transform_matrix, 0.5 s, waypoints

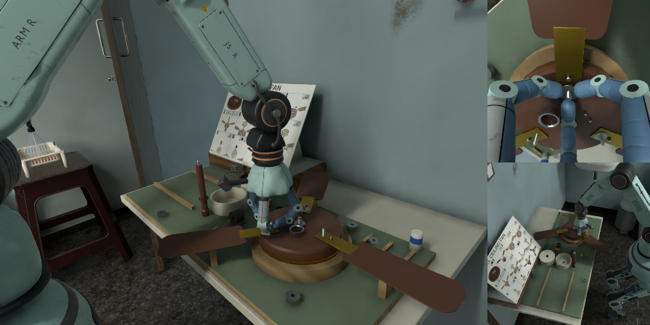R 375 -190 840, -1 0 -100, 95 31 -1, 16, tips 0 -16 133, 14 8 133, -14 7 133. Base. Camera -80 -509 1198, 72 60 -35, 62 -78 -8
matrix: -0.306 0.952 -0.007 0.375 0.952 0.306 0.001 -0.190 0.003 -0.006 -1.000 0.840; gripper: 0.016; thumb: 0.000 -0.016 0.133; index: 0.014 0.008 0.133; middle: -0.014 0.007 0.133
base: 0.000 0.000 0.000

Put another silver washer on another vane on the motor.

matrix: -0.306 0.952 -0.006 0.375 0.952 0.306 0.001 -0.190 0.003 -0.006 -1.000 0.837; gripper: 0.014; index: 0.015 0.008 0.133; middle: -0.014 0.008 0.133
